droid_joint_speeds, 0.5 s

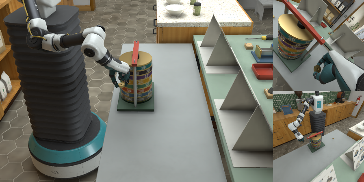R joints 31 43 74 59 -77 -35, 533 -486 187, 0 0 -100, 91 42 0, 11, tips 15 30 124, 15 66 125, 7 45 62, -10 43 56, -22 42 51. Torso joints 400. Base. Camera 831 -1593 878, -17 83 -54, 98 19 -2

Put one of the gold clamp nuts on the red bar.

[0.22, 0.15, 0.21, 0.40, -0.57, -0.29, 1.00, 0.000, 0.000, 0.000, 0.000, 0.000, 0.000, 0.000, 0.000, 0.000, 0.000, 0.000, 0.000, 0.000, 0.000, 0.000, 0.000, 0.000, 0.000, 0.000]
